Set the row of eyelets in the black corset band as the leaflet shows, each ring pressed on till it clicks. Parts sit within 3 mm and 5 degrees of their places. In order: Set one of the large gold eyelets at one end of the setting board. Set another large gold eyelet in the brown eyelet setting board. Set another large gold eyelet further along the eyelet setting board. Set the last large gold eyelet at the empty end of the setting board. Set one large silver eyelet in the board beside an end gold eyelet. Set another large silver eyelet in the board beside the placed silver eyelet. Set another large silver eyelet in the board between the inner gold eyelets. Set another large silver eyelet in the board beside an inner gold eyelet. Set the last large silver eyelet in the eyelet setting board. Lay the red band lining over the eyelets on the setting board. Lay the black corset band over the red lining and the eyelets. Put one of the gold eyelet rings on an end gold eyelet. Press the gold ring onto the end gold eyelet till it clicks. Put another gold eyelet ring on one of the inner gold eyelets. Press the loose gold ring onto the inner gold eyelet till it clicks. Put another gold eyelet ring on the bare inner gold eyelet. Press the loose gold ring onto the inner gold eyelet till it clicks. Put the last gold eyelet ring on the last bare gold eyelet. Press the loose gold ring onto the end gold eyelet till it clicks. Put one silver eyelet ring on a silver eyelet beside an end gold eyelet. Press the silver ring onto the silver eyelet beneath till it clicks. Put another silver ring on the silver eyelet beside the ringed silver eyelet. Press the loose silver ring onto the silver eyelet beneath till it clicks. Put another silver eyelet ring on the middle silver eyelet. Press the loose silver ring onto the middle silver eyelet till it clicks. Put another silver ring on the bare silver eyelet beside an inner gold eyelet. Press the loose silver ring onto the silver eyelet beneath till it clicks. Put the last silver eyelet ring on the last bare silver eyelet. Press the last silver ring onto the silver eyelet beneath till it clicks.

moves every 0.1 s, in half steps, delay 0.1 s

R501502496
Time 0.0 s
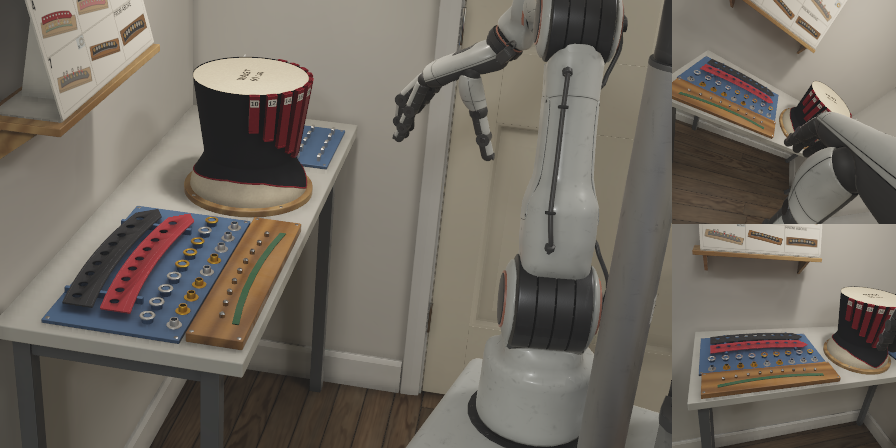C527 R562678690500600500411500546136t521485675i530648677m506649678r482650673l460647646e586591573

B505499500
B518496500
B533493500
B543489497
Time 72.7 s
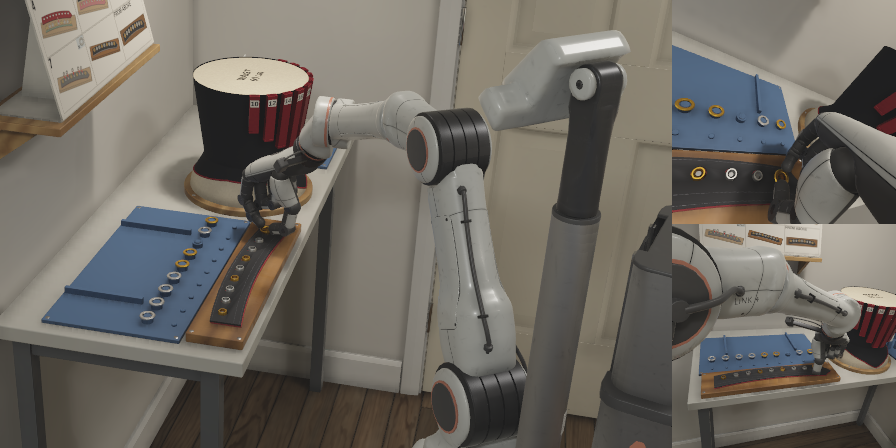C527 R485737709500600500427500568006t524547655i525584657m509564590r485560580l469559573e553643594

R502502497
hold
hold
Rt500503499i500497499
Rt500499500i500499500
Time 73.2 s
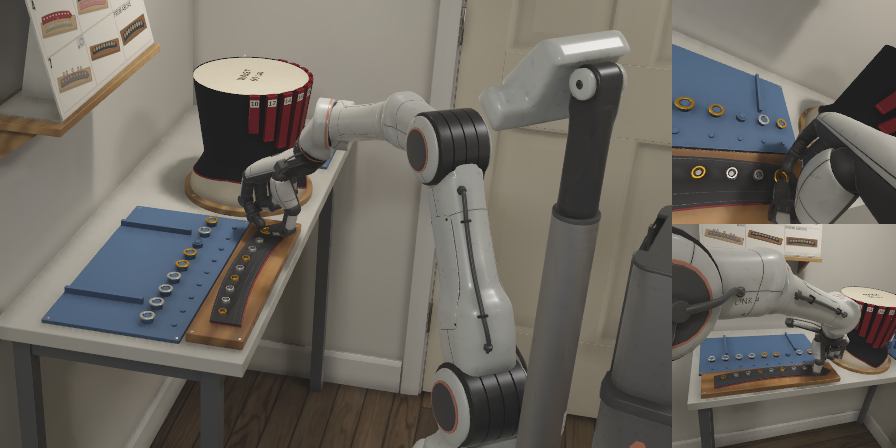C527 R485737709500600501427499568006t524547655i525584657m509564590r485560580l469559573e553643594

Ri500501500
Rt500498500i500502500
Rt500497500i500503500
Rt500498500i499504500m500500502r500499501l500499501
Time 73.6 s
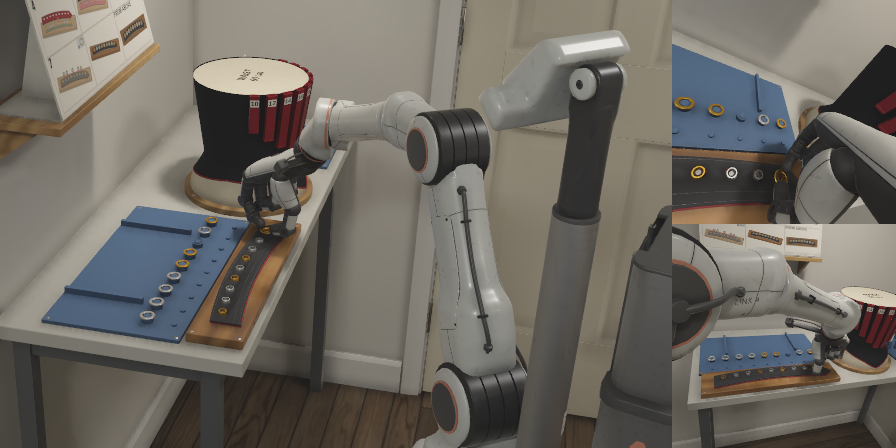C527 R485737709500600501427499568007t524546655i525585657m509564590r485560580l469559573e553643594

Rm500499503r500499502l500499502
Rt500501500r500499502
R499496497t500501500i500501500
R501488498
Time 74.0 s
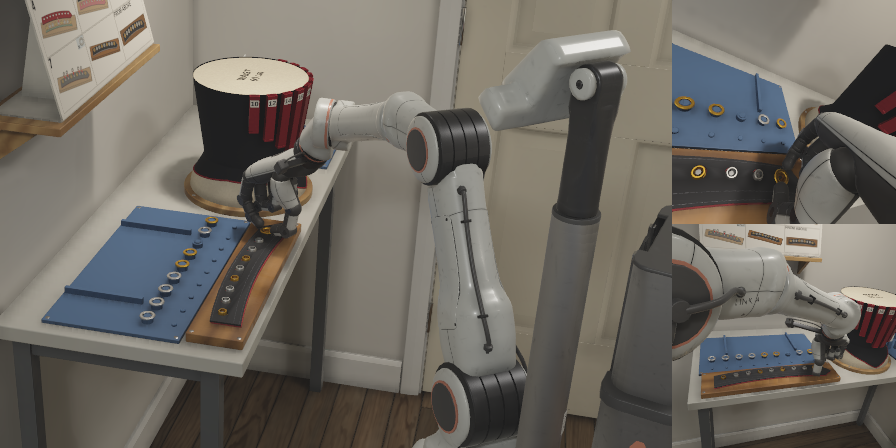C527 R485737709500600501427499568011t524544655i525588657m509563592r486559582l468558574e553643594

R502486497t500506500i501495500m500499513r500498512l502497510
R503492495t500505500
R503498495t500504500i500495500
R503502495t500499499i500499499r500500502
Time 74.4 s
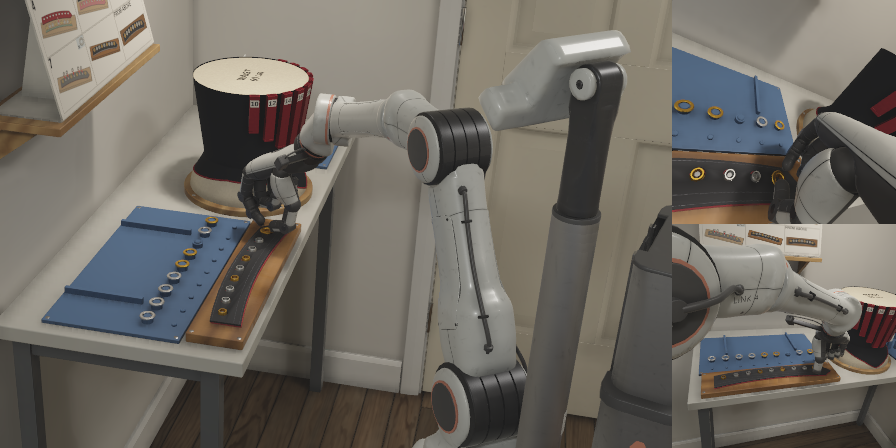C527 R485735709500600501427499568003t524549655i526585657m509561603r486557592l470555583e553643593

R502504497t500500499i500498499m500500498r500500497l500501498
R502506497t500502500i500499500m499500500r501500500l500500501
R502512497t500501499i500498499m500500499r500500499l501500500
R501522496t500501500i500499500m500500502r500500501l501500501
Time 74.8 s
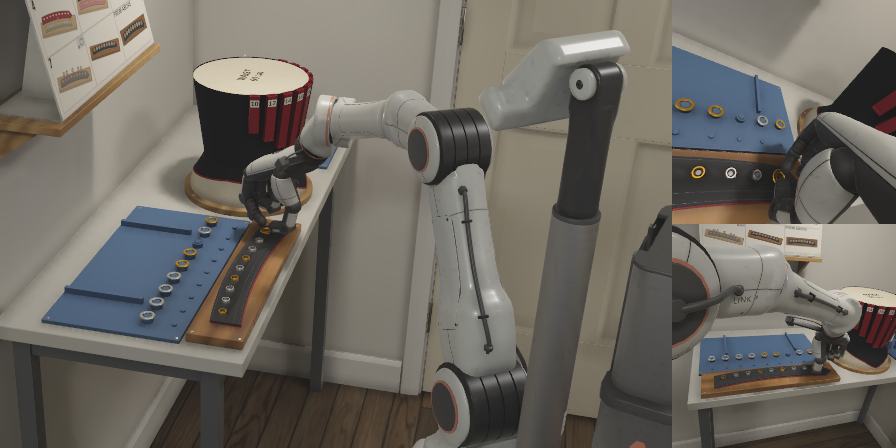C527 R485736709500600501427499568002t524549654i526583656m509562604r486557592l470556583e553643593

R501530496t500501500i500499500m500500501
R501538496i500499501m500500497r500501497l500501497
R503542495m500500496r500500496l500500496
Rm500500495r500500496l500500496
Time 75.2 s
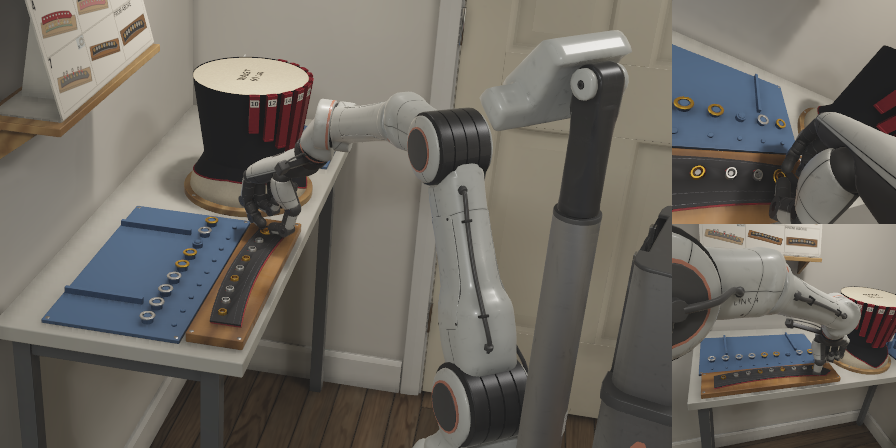C527 R485737709499600502427498568000t524550653i526581654m509561604r486557592l470556583e553643594

Rm500500496r500501497l500501497
hold
hold
R504514493i499501503m500501499
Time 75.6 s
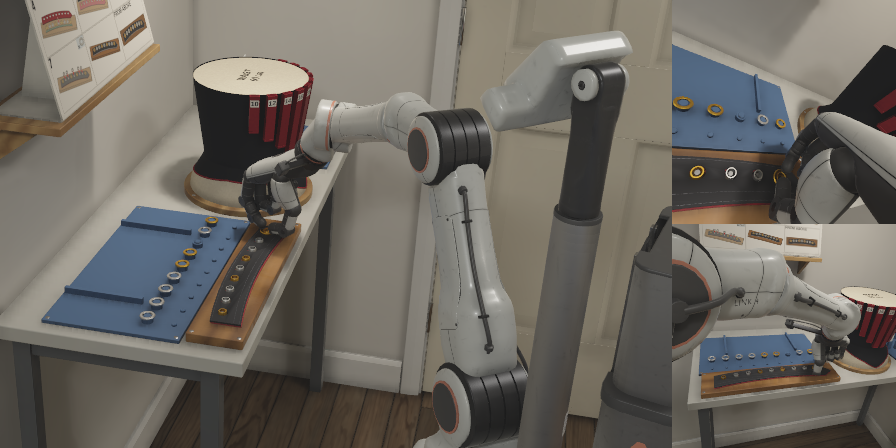C527 R485737710499600502427498568000t524550652i526581653m509562598r486558588l470557579e553643594

R503492492t500498502i499505503m500500503r500500502l500499502
R501482496t500494502i498508503r500498504l501498504
R493476500t500492501i499509502r500498505l501498504
R473480508m499500503r500500503l500500503
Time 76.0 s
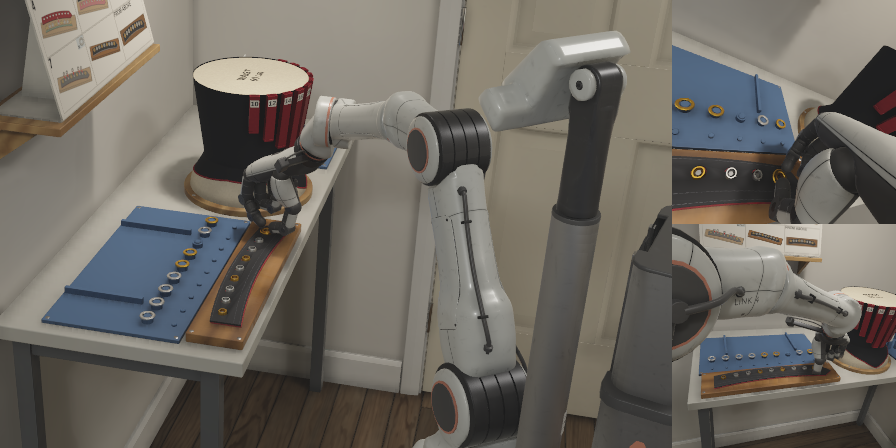C527 R485736709500600500427499568004t524548654i525585656m509562600r486557590l470556581e553643594

R450490517m499500503r500501502l500500502
R432496527m500500503
R424498531m500500502
R420502533
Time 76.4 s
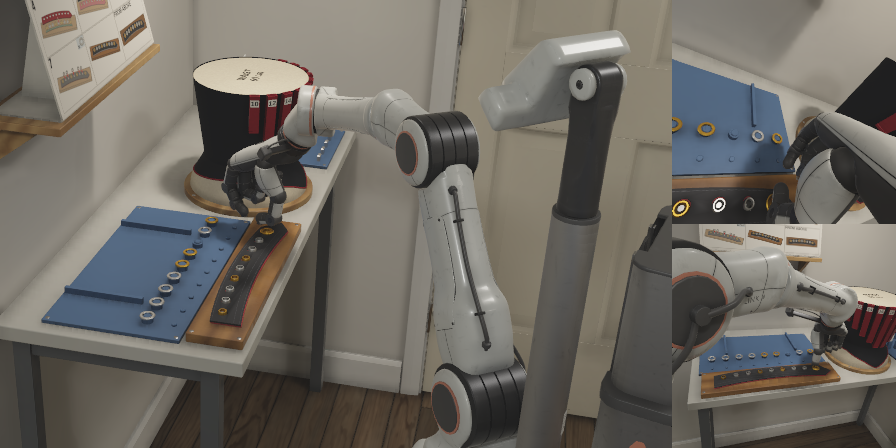C527 R475733714500600500427500568012t524542654i525590657m509561604r486557593l470555584e549647599

R424508531
R441512523
R460512514
R482508505
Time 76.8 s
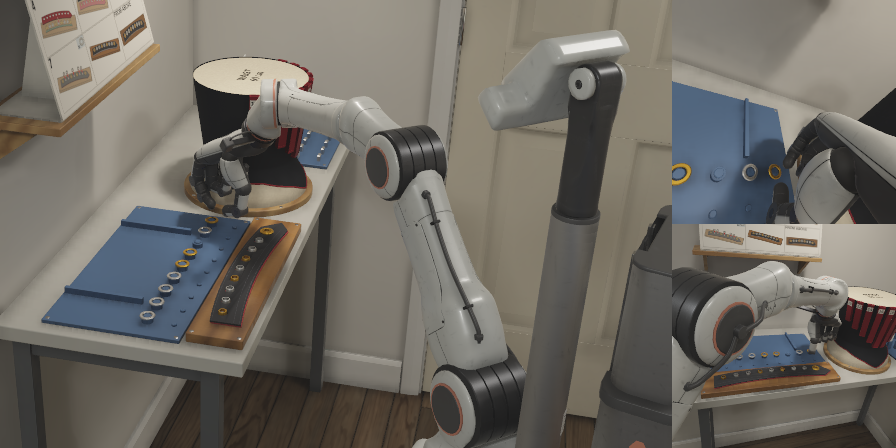C527 R459735721501600500427501568012t524542655i525591657m509561605r486557593l470555584e538658610

hold
hold
R502498497
hold
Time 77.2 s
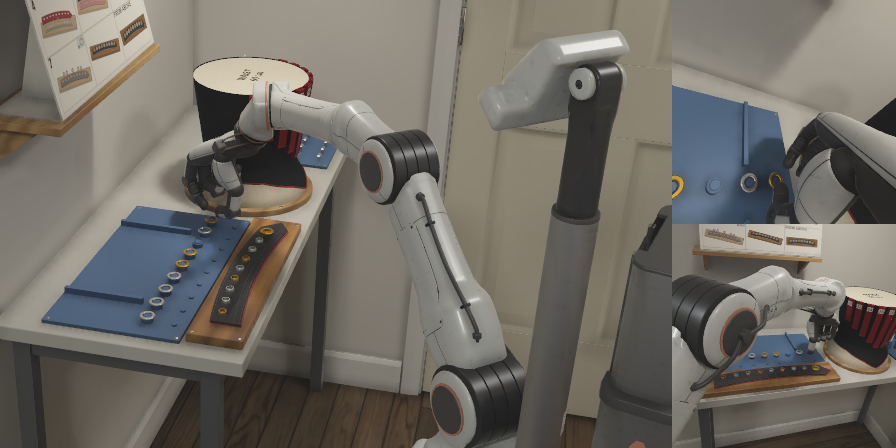C527 R457735722500600501427500568012t524542655i525591657m509561605r486557593l470555584e538658610

R502502497
R502512494
R500522493
R500522493
R502514497t500503500i500497500
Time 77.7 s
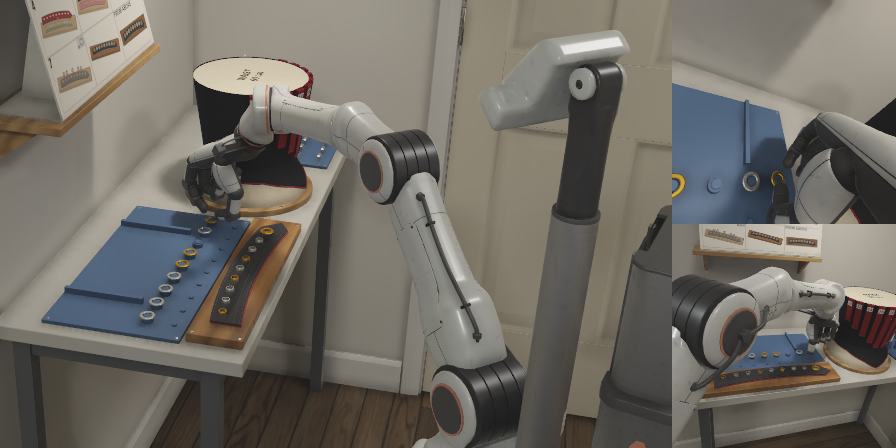C527 R457738722500600501427499568012t524542655i525591657m509561605r486557593l470555584e538658610

R502508497t500505500i500494500
R502506497
Rt500503500i501494499
Rt500498500i500499499m500501501
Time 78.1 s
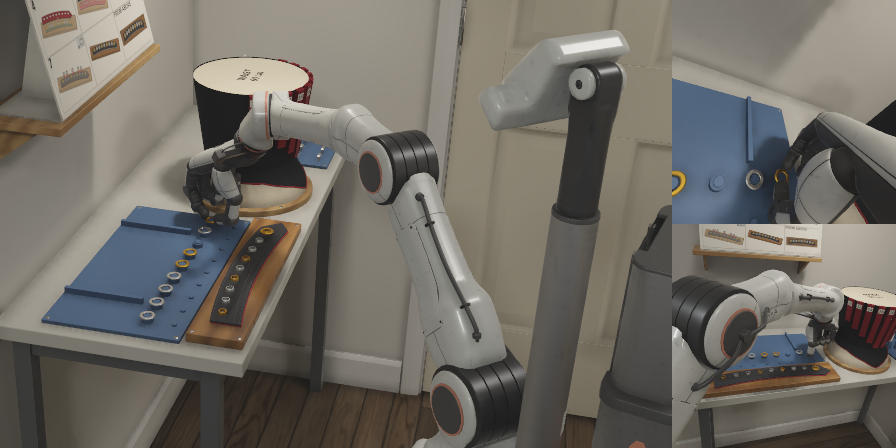C527 R457740722500600501427499568006t524547654i525586657m509561605r486557593l470555584e538659610

Rt500499499i500497498m500501500
Rt500502498i500497498m500501497r500500497l500501497
Ri501496499m500500495r500500496l501501496
Ri501496499m500500495r500500496
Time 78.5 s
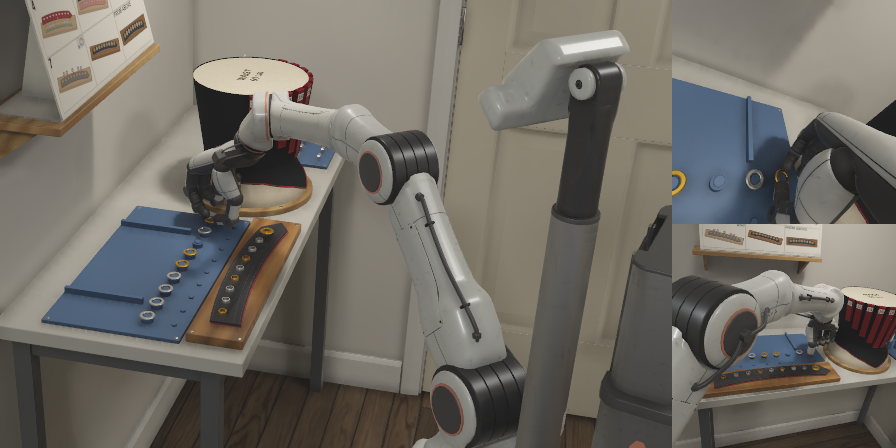C527 R457740722500600501427499568006t524546654i525584656m509562604r486557593l470555584e538659610

R502492494t501504499i501495499m500500496r499500496l501501496
R503480492t501505499i501495498m500500496r499500496
R512474479t501506498i501494497m500500496r500501496l500501497
R523478455t500507498m500500496r500501496l500501497
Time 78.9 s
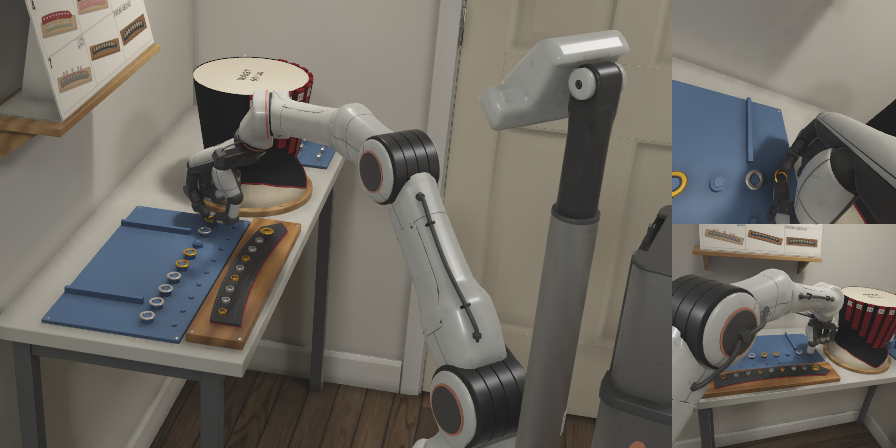C527 R457738722500600501427499568006t525546654i526584657m509562598r486557587l470557578e538658609

R536488432i501493497m500500496r500501496l500501497
R541494417m500500496r500501496l500501497
R547500408
R546502406m500501497r499502498l500501498
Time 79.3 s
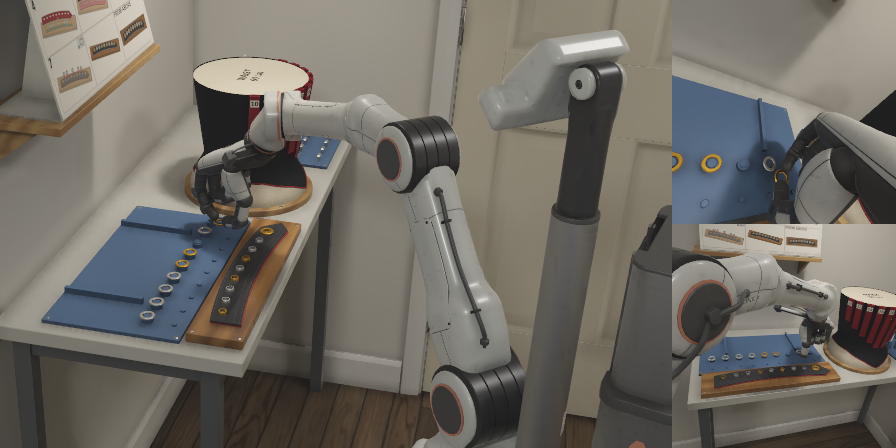C527 R464735707499600502427498568005t525546655i526583657m509562592r486559581l469559574e547645594

R548502407
R547500408
R540500421m500501499r500502499
R530500441
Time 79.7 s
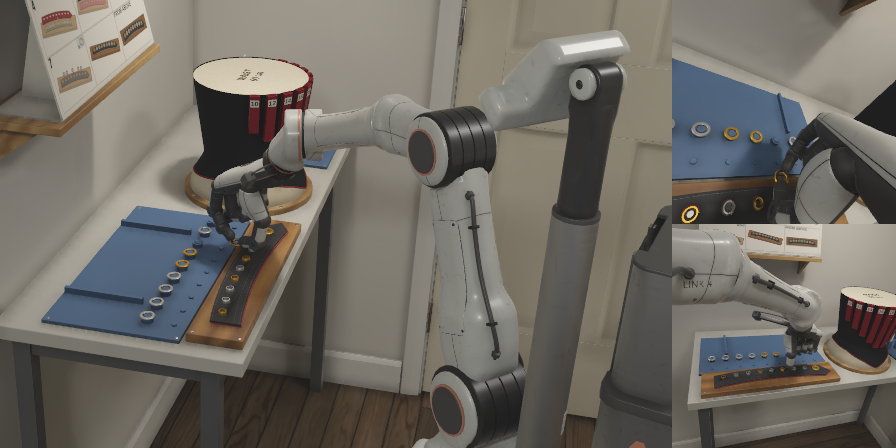C527 R473735690499600502427498568006t525546655i526583657m509563589r485560580l469559573e554638581

R519502465
R508502484
hold
hold
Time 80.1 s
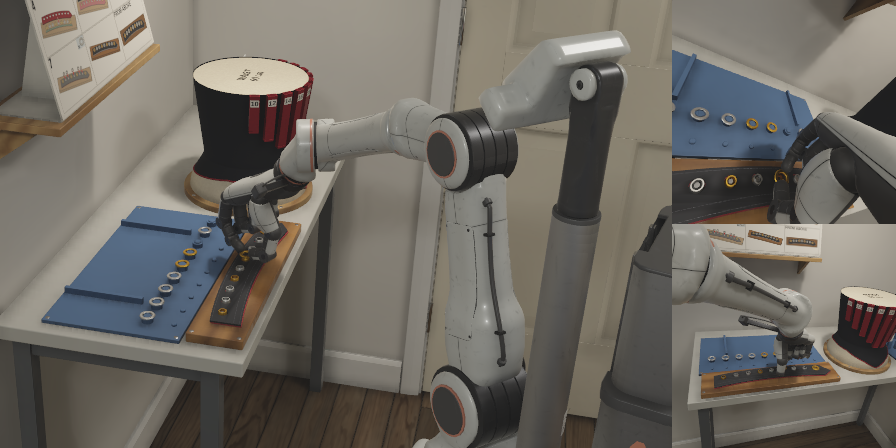C527 R477735681499600501427499568006t525546655i526583657m509564589r486561580l469559572e558636574

R498504499
R497510501
R500510500
R501508498
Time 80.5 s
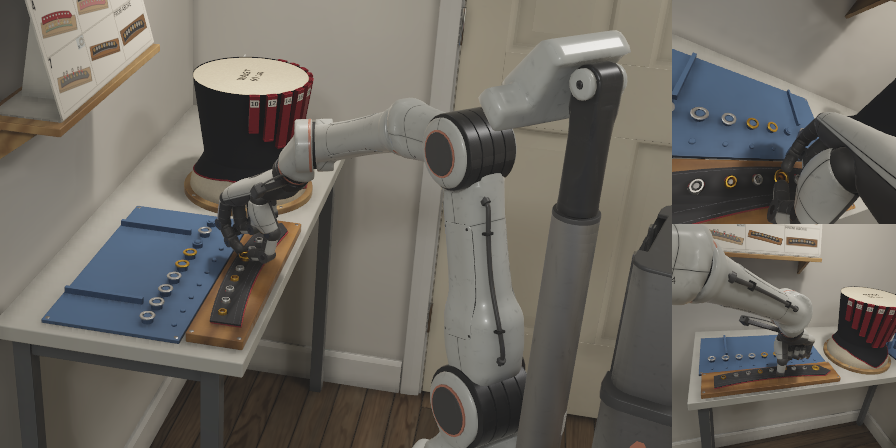C527 R476736682500600501427499568006t525546655i526583657m509564589r486561580l469559572e557636575

hold
hold
hold
Rt500503499i500497499
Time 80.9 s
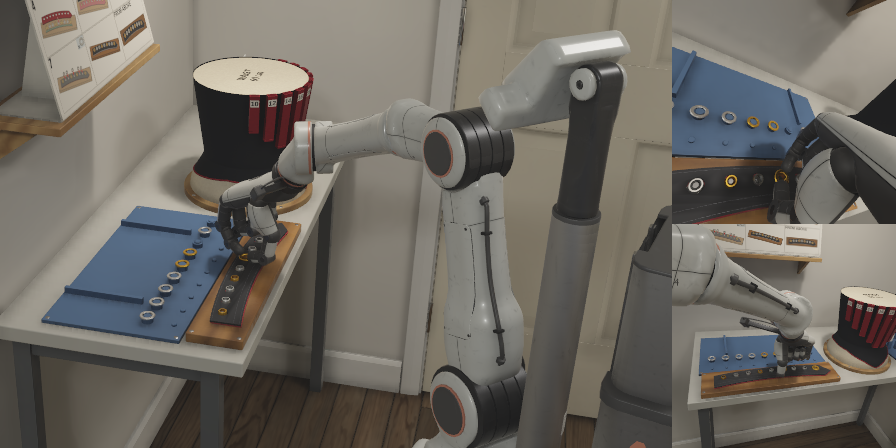C527 R476737682500600501427499568006t525546655i526583657m509564589r486561580l469559572e557636576

Rt500501500i500499500
Rt500499500i500501500
Rt500498500i500502500
Rt500497500i500503500
hold
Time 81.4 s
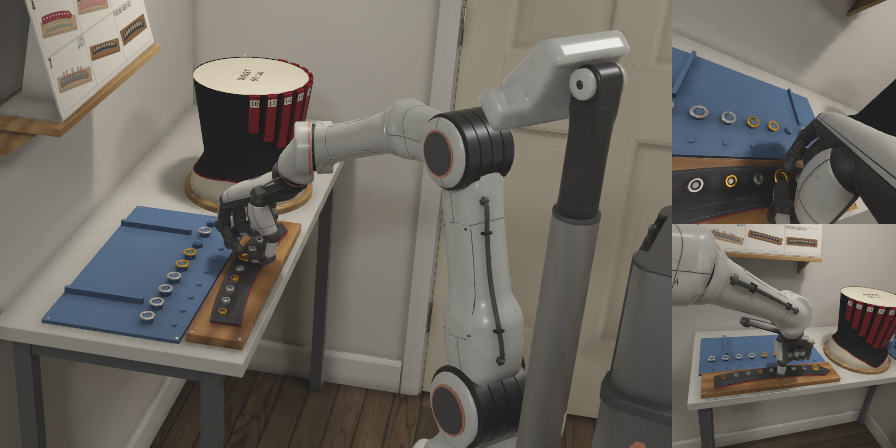C527 R476737682500600501427499568008t525545655i526584657m509564589r486561580l469559572e557636576

Rt500499500i500502500
Rt500501500i500502500
R499494497t500501500
R499488497
R502486497t500506500i500496501m500498517r500496514l501496512
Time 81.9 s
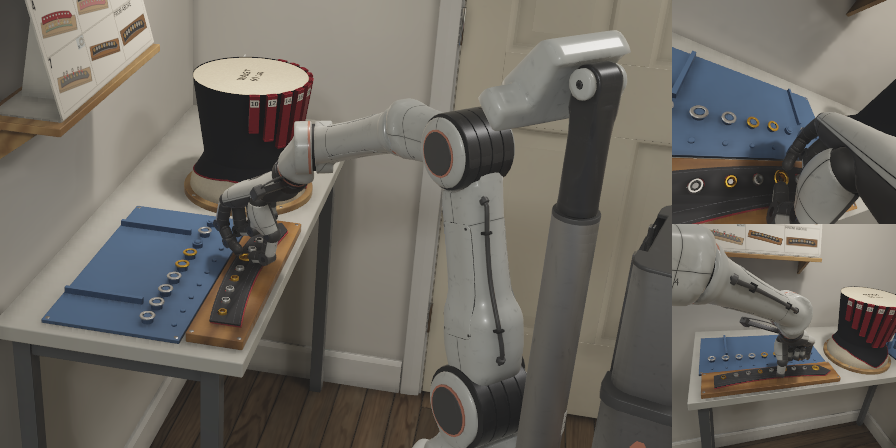C527 R476736682500600501427499568011t525544655i526587656m509564589r486561580l469559572e557636576

R506492494i500495500
Rt500505500
R502502497t500500499
R502504497t500500499i500498499m500500497r500500498l501501498
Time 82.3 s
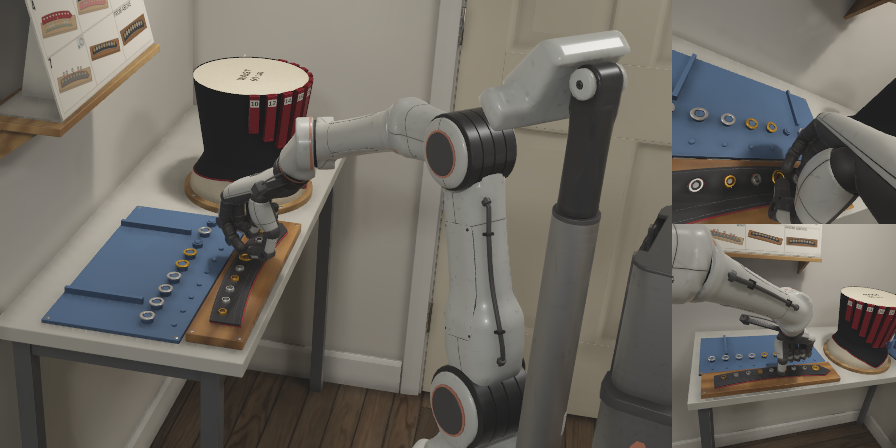C527 R477735682500600501427499568001t525550655i526583657m509562605r486557593l469555584e558636575

R502506497t500498500i500499500m500500501r500500501l501500500
R502512497t500501500i500498499m500500499r500500499l501500499
R499522497i500501500m500500502r500500501l500500502
R501530496i500499500m499500500l500500501
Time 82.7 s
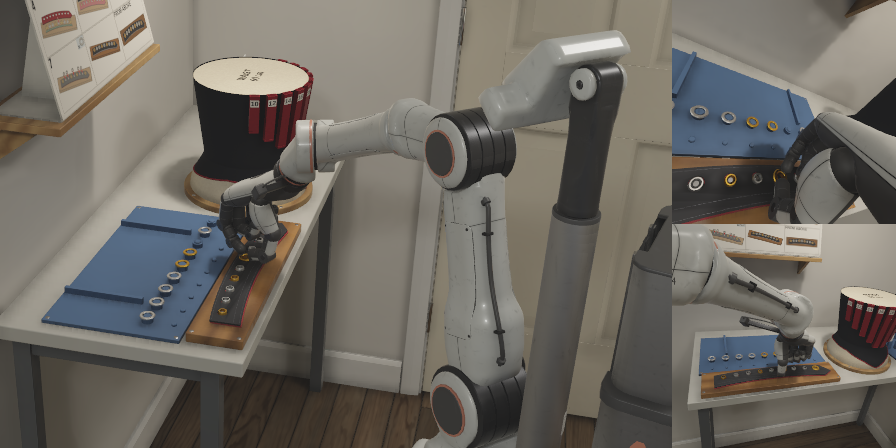C527 R477736682499600501427499568001t525549654i526581655m509562604r486557593l470556583e558636575

R502538494t500502500m500500497r500500497l500500498
R503540495m500500496r500500496l501500496
R503540495m500500496r500500496
Rm500500496r500501497l500501497
